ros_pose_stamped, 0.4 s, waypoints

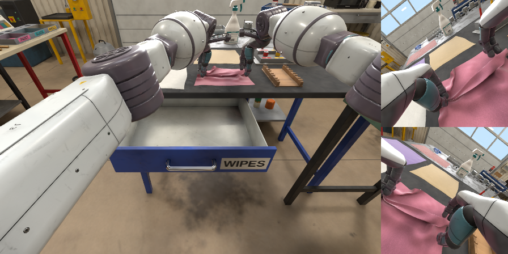R 1100 -265 896, 0 1 -100, 100 -1 0, 46, tips 22 25 153, 29 91 154, 6 91 154. L 1100 -64 882, 1 0 -100, -100 0 -1, 0, tips 17 -48 153, 27 -63 154, 6 -64 156. Base. Head 0 40. Camera 263 0 1236, 77 0 -64, 0 -100 0
right_pose: {position: {x: 1.1001, y: -0.2650, z: 0.8962}, orientation: {x: -0.710, y: -0.704, z: -0.001, w: 0.004}}
right_gripper: {position: 0.0461}
right_thumb: {thumb_x: 0.0216, thumb_y: 0.0248, thumb_z: 0.1529}
right_index: {index_x: 0.0294, index_y: 0.0912, index_z: 0.1540}
right_middle: {middle_x: 0.0062, middle_y: 0.0913, middle_z: 0.1544}
left_pose: {position: {x: 1.0998, y: -0.0638, z: 0.8819}, orientation: {x: -0.705, y: 0.709, z: -0.004, w: 0.001}}
left_gripper: {position: 0.0000}
left_thumb: {thumb_x: 0.0167, thumb_y: -0.0478, thumb_z: 0.1530}
left_index: {index_x: 0.0265, index_y: -0.0629, index_z: 0.1538}
left_middle: {middle_x: 0.0062, middle_y: -0.0637, middle_z: 0.1556}
base: {forward: 0.0000, left: 0.0000, turn_left: 0.000}
head: {pan: 0.000, tilt: 0.699}

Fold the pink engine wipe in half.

right_pose: {position: {x: 1.1002, y: -0.2647, z: 0.8837}, orientation: {x: -0.710, y: -0.704, z: 0.001, w: 0.004}}
right_thumb: {thumb_x: 0.0218, thumb_y: 0.0249, thumb_z: 0.1530}
right_index: {index_x: 0.0303, index_y: 0.0919, index_z: 0.1549}
right_middle: {middle_x: 0.0063, middle_y: 0.0914, middle_z: 0.1543}
left_pose: {position: {x: 1.0998, y: -0.0626, z: 0.8791}, orientation: {x: -0.705, y: 0.709, z: -0.003, w: -0.001}}
left_thumb: {thumb_x: 0.0248, thumb_y: -0.0787, thumb_z: 0.1401}
left_index: {index_x: 0.0289, index_y: -0.0464, index_z: 0.1465}
left_middle: {middle_x: 0.0067, middle_y: -0.0507, middle_z: 0.1486}
base: {forward: -0.0005, left: 0.0001, turn_left: 0.000}
head: {pan: -0.002, tilt: 0.699}
